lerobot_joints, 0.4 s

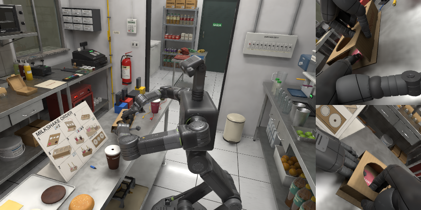R joints 55 65 -60 127 45 -81 65, 425 -265 924, -5 1 -100, 99 -12 -5, 0, tips 15 37 122, 17 49 122, 4 49 123, -10 42 56, -22 42 51. L joints 79 8 -100 83 68 -32 13, 451 -162 855, 5 -14 -99, -33 93 -15, 96, tips 115 7 57, 28 -141 100, 6 -154 102, -18 -145 97, -38 -123 84. Torso joints 304. Base. Camera 221 1054 1709, -1 -91 -42, -100 -1 4
{"right_j1.pos": 55.4, "right_j2.pos": 64.7, "right_j3.pos": -60.3, "right_j4.pos": 126.8, "right_j5.pos": 45.3, "right_j6.pos": -80.5, "right_j7.pos": 65.2, "right_grip.pos": 0, "right_thumb_x.pos": 14.5, "right_thumb_y.pos": 36.7, "right_thumb_z.pos": 122.4, "right_index_x.pos": 17.4, "right_index_y.pos": 49.0, "right_index_z.pos": 122.1, "right_middle_x.pos": 3.7, "right_middle_y.pos": 49.3, "right_middle_z.pos": 122.6, "right_ring_x.pos": -9.8, "right_ring_y.pos": 42.4, "right_ring_z.pos": 55.8, "right_little_x.pos": -22.0, "right_little_y.pos": 41.7, "right_little_z.pos": 50.9, "left_j1.pos": 78.7, "left_j2.pos": 8.1, "left_j3.pos": -100.2, "left_j4.pos": 83.0, "left_j5.pos": 68.1, "left_j6.pos": -31.9, "left_j7.pos": 13.5, "left_grip.pos": 100, "left_thumb_x.pos": 115.5, "left_thumb_y.pos": 7.4, "left_thumb_z.pos": 57.0, "left_index_x.pos": 27.7, "left_index_y.pos": -141.4, "left_index_z.pos": 99.7, "left_middle_x.pos": 6.1, "left_middle_y.pos": -153.7, "left_middle_z.pos": 101.5, "left_ring_x.pos": -17.5, "left_ring_y.pos": -145.2, "left_ring_z.pos": 97.5, "left_little_x.pos": -37.9, "left_little_y.pos": -122.8, "left_little_z.pos": 84.5, "t1.pos": 304.4, "forward.pos": 0.0, "left.pos": 0.0, "turn_left.pos": 0.0}

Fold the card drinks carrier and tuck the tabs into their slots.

{"right_j1.pos": 56.2, "right_j2.pos": 64.0, "right_j3.pos": -60.2, "right_j4.pos": 125.0, "right_j5.pos": 47.0, "right_j6.pos": -81.2, "right_j7.pos": 63.6, "right_grip.pos": 0, "right_thumb_x.pos": 18.7, "right_thumb_y.pos": 68.7, "right_thumb_z.pos": 105.4, "right_index_x.pos": 19.6, "right_index_y.pos": 37.9, "right_index_z.pos": 116.2, "right_middle_x.pos": 5.0, "right_middle_y.pos": 40.2, "right_middle_z.pos": 117.1, "right_ring_x.pos": -9.9, "right_ring_y.pos": 42.2, "right_ring_z.pos": 55.9, "right_little_x.pos": -21.6, "right_little_y.pos": 41.5, "right_little_z.pos": 51.0, "left_j1.pos": 79.0, "left_j2.pos": 7.0, "left_j3.pos": -101.3, "left_j4.pos": 82.0, "left_j5.pos": 70.1, "left_j6.pos": -33.7, "left_j7.pos": 12.0, "left_grip.pos": 100, "left_thumb_x.pos": 115.4, "left_thumb_y.pos": 8.3, "left_thumb_z.pos": 57.1, "left_index_x.pos": 28.5, "left_index_y.pos": -142.2, "left_index_z.pos": 97.8, "left_middle_x.pos": 3.6, "left_middle_y.pos": -141.9, "left_middle_z.pos": 113.2, "left_ring_x.pos": -18.4, "left_ring_y.pos": -148.0, "left_ring_z.pos": 92.7, "left_little_x.pos": -37.7, "left_little_y.pos": -123.5, "left_little_z.pos": 84.9, "t1.pos": 304.1, "forward.pos": 0.0, "left.pos": -0.1, "turn_left.pos": 0.0}
